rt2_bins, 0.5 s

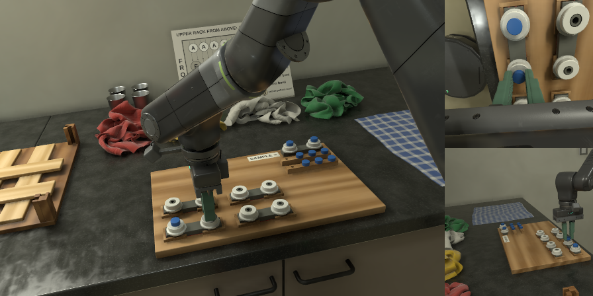R 481 398 921, 0 0 -100, 97 23 0, 17. Base. Camera -99 319 1375, 88 6 -48, 3 -100 -8

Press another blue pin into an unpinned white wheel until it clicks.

0 128 128 128 128 128 128 254 128 128 128
